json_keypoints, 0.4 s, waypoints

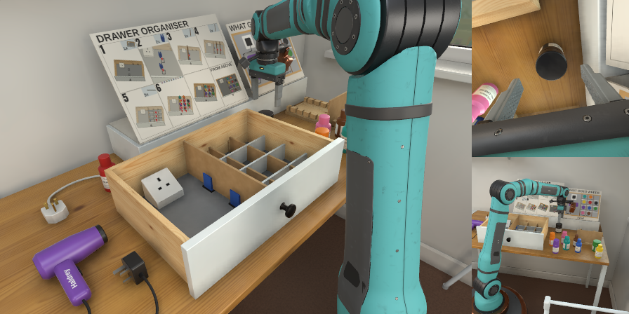R 760 -70 125, 0 1 -100, 88 47 0, 84. Base. Camera -120 281 500, 82 -22 -53, -29 -96 -4
{"arm": {"points": [760.4, -71.0, 244.5, 714.0, -94.7, 124.6, 805.9, -46.0, 124.5]}, "base": [0.0, 0.0, 0.000]}

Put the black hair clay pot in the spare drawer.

{"arm": {"points": [760.1, -68.7, 216.5, 718.0, -91.8, 96.5, 802.8, -46.8, 96.5]}}
